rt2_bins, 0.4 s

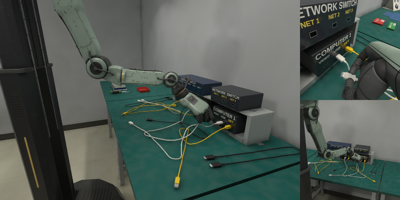R 709 -79 855, 37 26 -89, 52 -85 -4, 1, tips 22 41 129, 24 70 130, 8 54 76, -13 52 67. Base. Camera 392 -838 1211, 6 95 -30, 100 -7 -2

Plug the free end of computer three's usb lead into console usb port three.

0 115 176 175 122 134 102 255 128 128 128 128 128 128 128 128 128 128 128 128 128 128 128
